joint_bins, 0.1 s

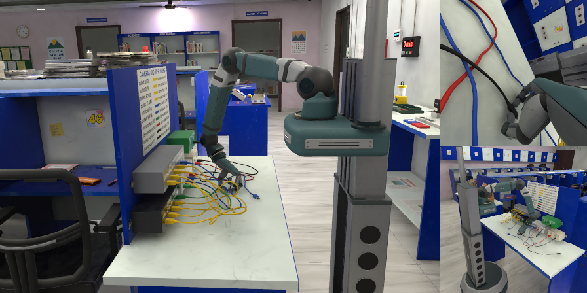R joints 37 71 90 57 140, 358 -216 0, 13 39 -91, -99 11 -9, 8, tips 18 30 106, 18 62 107, 7 46 62. Torso joints 768. Base. Camera 249 1182 546, 10 -97 -24, -100 -9 -3

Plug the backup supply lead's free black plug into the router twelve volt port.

128 128 128 128 128 43 127 123 128 127 135 128 128 128 131 128 128 128 128
